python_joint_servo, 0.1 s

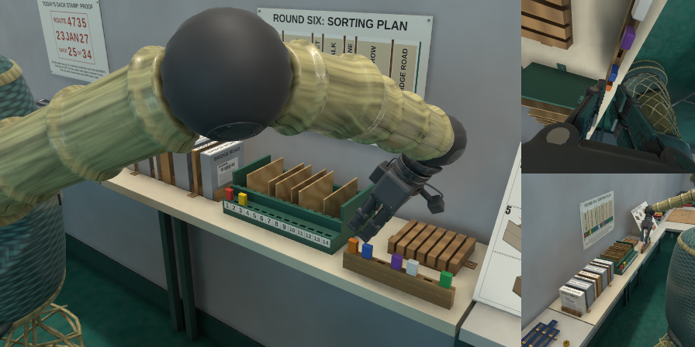R joints 126 42 37 91 -29 -70 -104, 749 -263 110, -27 43 -86, -86 -52 1, 18. Torso joints 510. Base. Camera 294 -976 585, 30 87 -40, 94 -33 -3
arm.servo_j([2.208, 0.736, 0.641, 1.586, -0.504, -1.225, -1.812])
arm.gripper.move(0.018)
torso.move(0.510)
base.move(0.000, 0.000, 0.000)

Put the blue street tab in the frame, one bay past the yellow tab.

arm.servo_j([2.204, 0.738, 0.638, 1.576, -0.509, -1.229, -1.820])
